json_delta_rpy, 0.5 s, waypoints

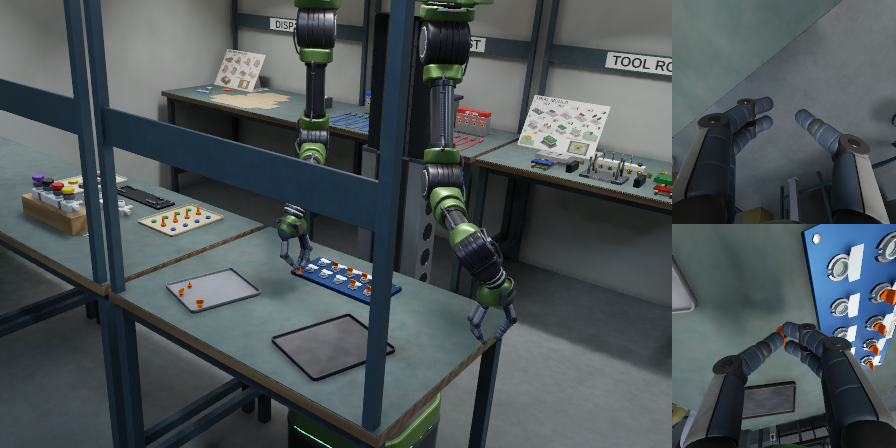R 366 -36 902, -5 18 -98, -96 26 10, 0, tips 0 -9 146, 12 6 147, -12 7 146. L 378 580 912, 0 0 -100, -75 66 0, 24, tips 0 21 145, 12 -20 147, -12 -20 146. Base. Camera 1707 1076 1727, -75 -55 -37, -60 80 4

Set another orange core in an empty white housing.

{"right": {"position": {"x": -89.6, "y": 74.8, "z": -18.6}, "rotation": {"roll": 4.5, "pitch": -0.8, "yaw": 18.3}, "thumb": {"thumb_x": 0.0, "thumb_y": 5.6, "thumb_z": -2.0}, "index": {"index_x": 0.0, "index_y": -5.4, "index_z": -2.1}, "middle": {"middle_x": 0.0, "middle_y": -4.7, "middle_z": -1.8}}, "left": {"position": {"x": -0.1, "y": 0.1, "z": -0.1}, "thumb": {"thumb_x": 0.0, "thumb_y": -0.7, "thumb_z": 0.0}, "index": {"index_x": 0.0, "index_y": -0.6, "index_z": 0.0}, "middle": {"middle_x": 0.0, "middle_y": 0.2, "middle_z": 0.1}}, "base": {"forward": 0.1, "left": 0.0, "turn_left": 0.0}}
